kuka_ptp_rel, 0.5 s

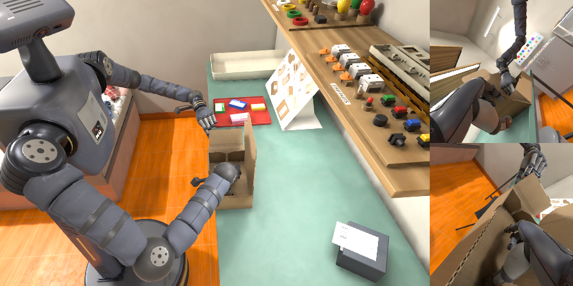R joints 50 28 -71 90 68 -52 -43, 513 -7 862, 23 0 -97, -1 100 -1, 75, tips 15 -14 122, 14 108 123, 6 44 74, -10 41 66, -21 39 59. L joints 4 55 -24 94 143 -56 -114, 445 217 929, 34 -65 -68, -1 72 -69, 20, tips 15 -20 124, 16 -68 125, 6 -43 74, -10 -41 65, -22 -39 59. Torso joints 763. Base. Camera 449 -630 1664, 2 74 -68, 100 -6 -4

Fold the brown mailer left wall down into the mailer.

R: PTP_REL {A1 0.04, A2 0.11, A3 -0.01, A4 0.43, A5 -0.26, A6 -0.11, A7 0.40}
R: GRIP(59.5)
R: SET_thumb({thumb_x -0.7, thumb_y -1.9, thumb_z -0.5})
R: SET_index({index_x 1.3, index_y -2.4, index_z 1.0})
L: PTP_REL {A1 5.21, A2 -4.85, A3 -2.49, A4 0.08, A5 -3.32, A6 2.59, A7 4.99}
L: GRIP(23.0)
L: SET_thumb({thumb_x -1.0, thumb_y 3.3, thumb_z 1.3})
L: SET_index({index_x -2.2, index_y -15.1, index_z 1.4})
L: SET_middle({middle_x 0.1, middle_y 0.0, middle_z 1.3})
L: SET_ring({ring_x 0.0, ring_y 0.0, ring_z 2.7})
L: SET_little({little_x 0.0, little_y -0.1, little_z 1.2})
